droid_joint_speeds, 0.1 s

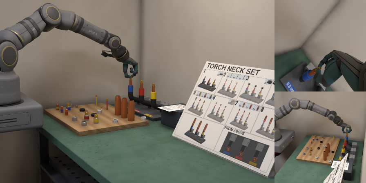R joints -32 55 -27 64 35 23 -12, 681 194 149, 12 5 -99, 98 17 13, 1, tips 15 28 90, 16 46 92, 6 38 53. Torso joints 570. Base. Camera -169 -1265 396, 51 84 -18, 86 -52 1

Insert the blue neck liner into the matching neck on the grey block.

[-0.05, -0.15, -0.06, 0.06, -0.05, 0.10, 0.03, 0.95, 0.000, -0.014, 0.003, 0.000, 0.000, 0.000, 0.000, 0.000, 0.000, 0.000, 0.000, 0.000, 0.00]
